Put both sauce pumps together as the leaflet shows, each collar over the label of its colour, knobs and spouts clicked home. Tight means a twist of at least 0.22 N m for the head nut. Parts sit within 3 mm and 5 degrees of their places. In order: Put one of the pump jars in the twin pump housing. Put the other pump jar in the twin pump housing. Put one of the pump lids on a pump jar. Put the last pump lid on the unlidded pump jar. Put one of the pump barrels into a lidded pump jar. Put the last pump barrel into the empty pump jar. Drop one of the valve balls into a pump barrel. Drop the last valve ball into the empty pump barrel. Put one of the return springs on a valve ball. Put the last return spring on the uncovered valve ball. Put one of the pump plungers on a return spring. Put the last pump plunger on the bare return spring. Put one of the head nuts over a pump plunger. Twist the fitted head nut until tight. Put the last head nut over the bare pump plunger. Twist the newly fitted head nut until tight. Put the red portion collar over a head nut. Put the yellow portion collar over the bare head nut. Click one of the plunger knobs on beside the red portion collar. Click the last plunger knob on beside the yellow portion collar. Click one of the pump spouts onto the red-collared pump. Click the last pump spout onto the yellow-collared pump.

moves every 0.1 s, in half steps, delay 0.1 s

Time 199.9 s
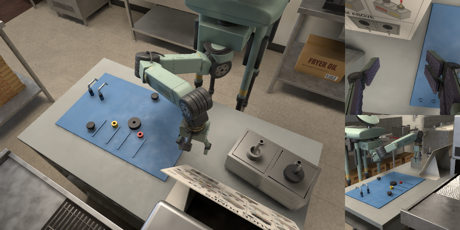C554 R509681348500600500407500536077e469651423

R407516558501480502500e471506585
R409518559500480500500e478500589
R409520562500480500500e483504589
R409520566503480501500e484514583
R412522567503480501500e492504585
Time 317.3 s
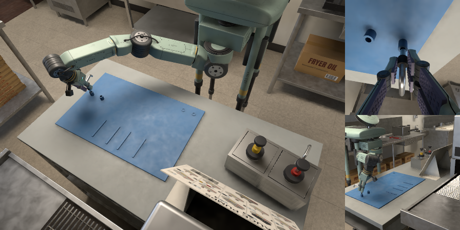C554 R389699443510591541402502518016e459657464

hold
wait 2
R501500502
hold
R500502500498500501500
R500504500
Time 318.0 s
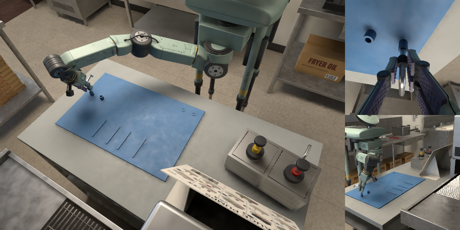C554 R389699443509591541402502518016e459657465

hold
R500506500
R500508500
hold
hold
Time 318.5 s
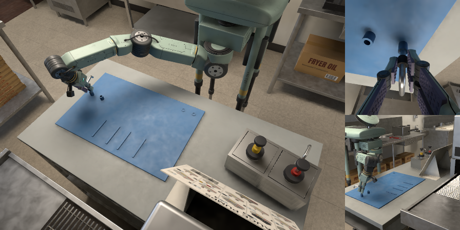C554 R389701443509591540402502518016e459657466

hold
R500508500
R500514500
R500518500
R500516500500500500515
R500510500
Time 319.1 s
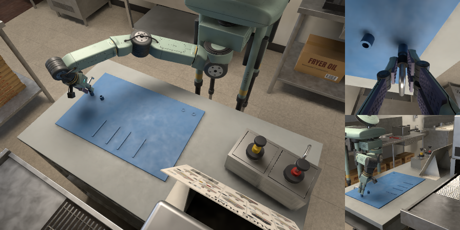C554 R389703443509591540402502518016e459659467

hold
hold
hold
hold
hold
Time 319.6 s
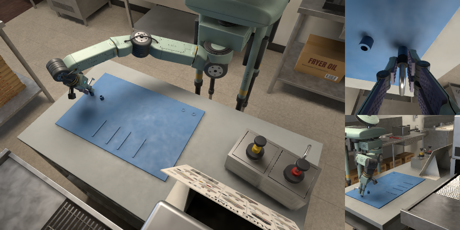C554 R389704443509591540402502518020e459659467

hold
hold
hold
R498478489
R494458480
R493448476e506472448
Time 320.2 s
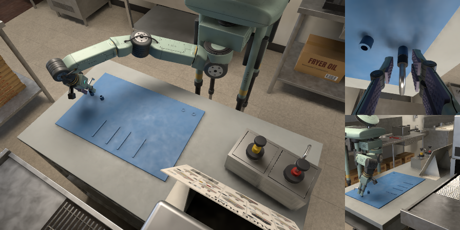C554 R389703443509591540402502519031e459659466

R497454481e507468449
R498468487
hold
hold
hold
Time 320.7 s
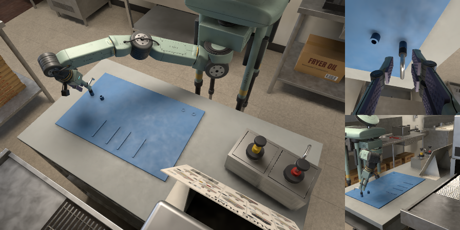C554 R388693438509591540402502518031e460653457

R499494503489502502500
R500486507479502505503
R503480515471500507500
R505482518465500509500
R505484521465502509500
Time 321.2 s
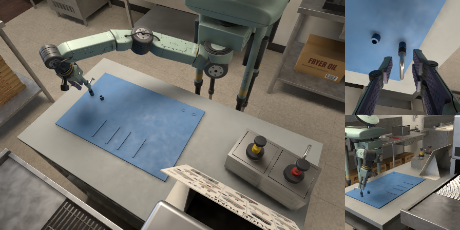C554 R388691440506596528402501519034e461651466

R503488519468502507500
R502494513476500504500
R501500509482500502500
R502502503489500502500
R502502506492502503500
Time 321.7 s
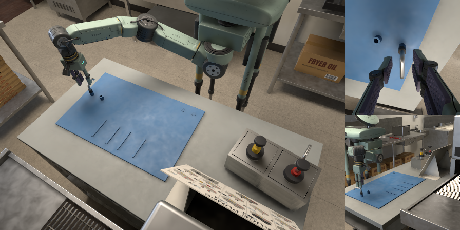C554 R389689444501600504402500519034e465650483

hold
R499502503497500499500
hold
hold
R501518502
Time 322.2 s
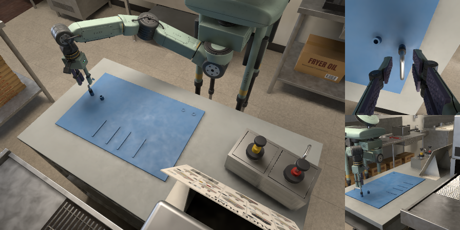C554 R389689444500600500402500520034e466650487

R501538502
R501554502
R500556500
R500552500
R500542500
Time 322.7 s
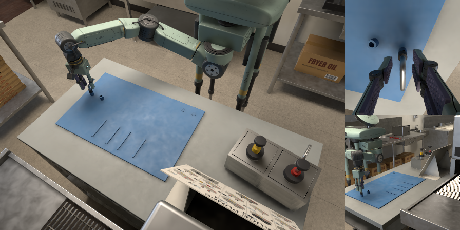C554 R389699445500600500402500520034e466655490

R500524500
hold
hold
R500498500500500500473
hold
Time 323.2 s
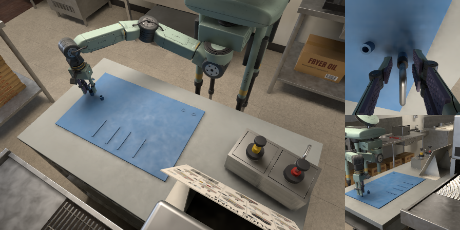C554 R389705445500600500402500520034e465657492

hold
hold
hold
hold
hold
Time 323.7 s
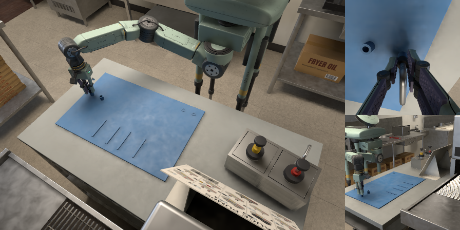C554 R389705445500600500402500520017e465657492

hold
hold
hold
R501484502
R501468502
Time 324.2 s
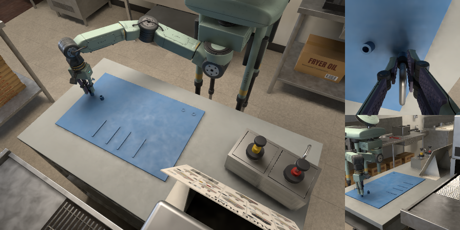C554 R389705445500600500402500520016e465657492

R500460500
R500466500
R500478500
hold
hold
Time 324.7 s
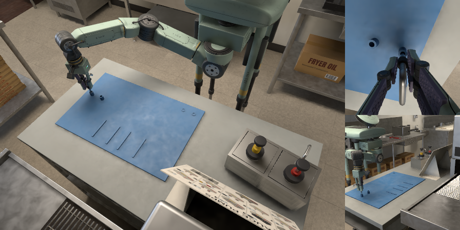C554 R389697445500600500402500520016e466654490

hold
R524488489500502500500
R551476475502504499500
R576470463502506499500
R592474454499506498500e524484535
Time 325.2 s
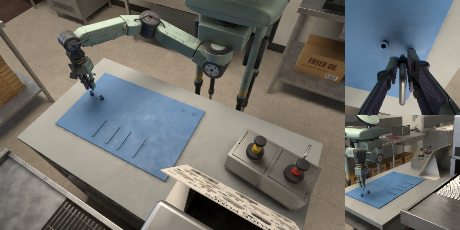C554 R396694441499600501402499522016e468651492

R600478452499508498500e519496535
R603480452501508497500e515498526
R603482452501508497500e511496517
R602482451501508497500e505502511
R600482452501508497500e503498505
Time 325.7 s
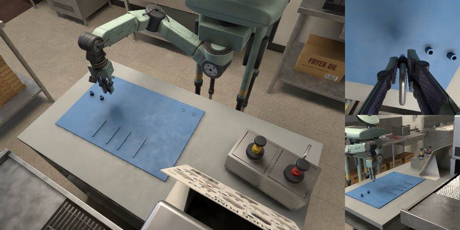C554 R422688428499600501404499528016e473649500

R602484451501508497500e500498500
R602486451501506497500e500494493
R602486451499506498500e495496486
R603484449499508498500e491496480
R602484451501508497500e484500472
